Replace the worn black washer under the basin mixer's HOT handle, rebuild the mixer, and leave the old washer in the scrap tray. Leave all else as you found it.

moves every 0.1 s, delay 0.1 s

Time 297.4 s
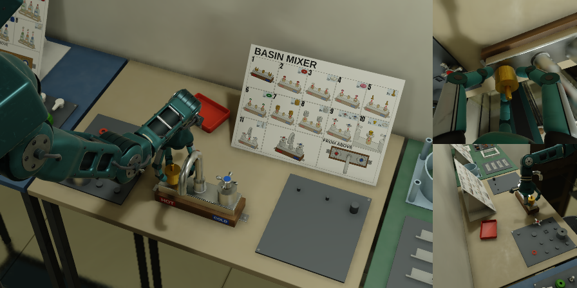C546 R472817533493596474532477408048t500467652i528516652m472516653e450741477

hold
R500500499500500500500t500505500i496498500m504497500
Rt500510500
Rt500505500i496498500m504497500
Rt500505500i499499500m502499500
Rt500505498i493496497m508495497
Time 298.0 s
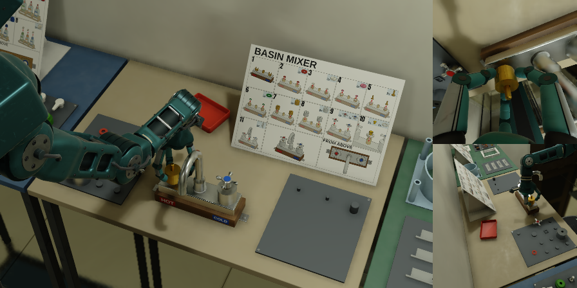C546 R472816533493596473531477408039t500474653i525515652m475514653e450741477

Rt500511495i485491493m516491493
Rt500516493i479488490m522488489
hold
R500500501500494500500
R499500501500483500500m520489490
R499499500500468500500
R498499500500454500500
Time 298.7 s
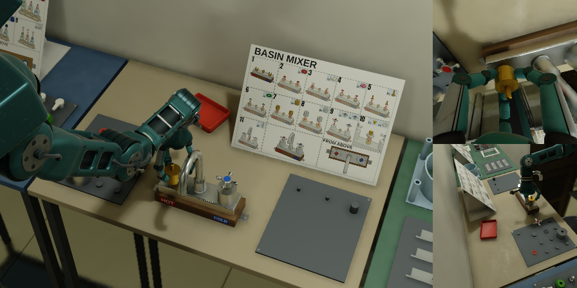C546 R472817533498596473546477414037t500475652i524514652m477513652e450740478

R498500500500445500500
R498499499500442500500
R498499499500442500500
R499500499499442500500
R499499499499442500500
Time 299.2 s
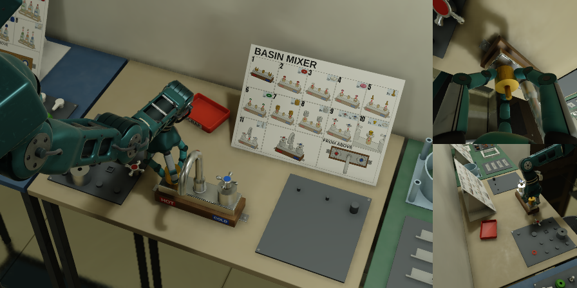C546 R472817533522596484597477491036t500475652i524514652m477513652e450734485

R499499499500442500500
R500499499500448500500
R500498499499458499500
R500497500499470499500
R500496500500481499500
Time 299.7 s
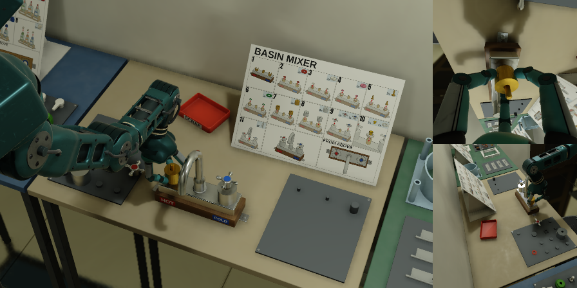C546 R472816532527596506568477570036t500474652i524514652m477513652e444738483

R500496500500490500500
hold
hold
hold
R499500501500506499500
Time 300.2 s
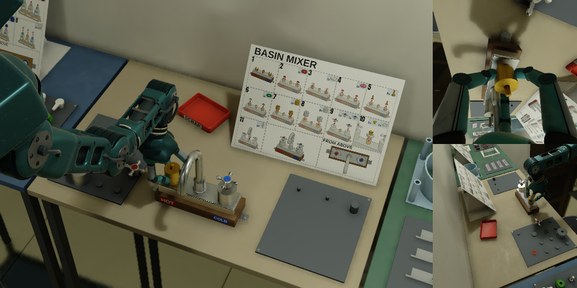C546 R472815532525596510558477578036t500474652i524514652m477513652e443740481

R499500501500513500500
R499499501500517500500
R499497501500518500500
R499495502500519500500
R500493502501519500500
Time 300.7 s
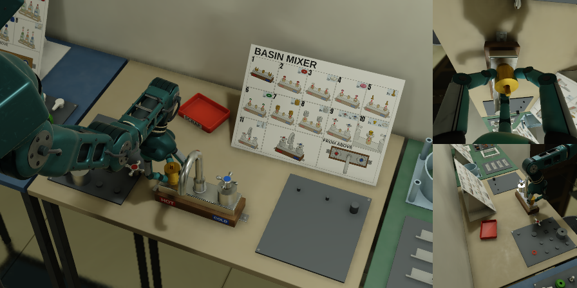C546 R472815532528596502576477561036t500474652i524514652m477513652e444738483

R500492502501519500500
R500491501500519500500
R500490501500519500500
R500490501500519500500
R500491501500519501500
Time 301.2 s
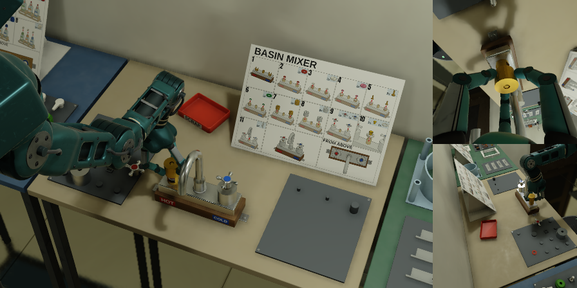C546 R472810533527596493592476531036t500474652i524514652m477513652e446737483

R501489501501518500500
R501489500500518500500
R500489500500519500500
R500488501500519500500
R500489501500519500500
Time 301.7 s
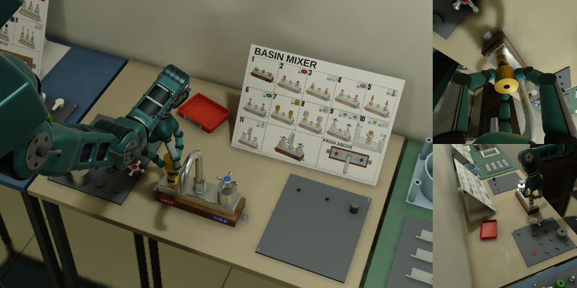C546 R472805533523596485597477498036t500474652i524514652m477513652e447737483

R501489501500518500500
R501489500500517500500
R501491500501511500500
R499493499
R495494497
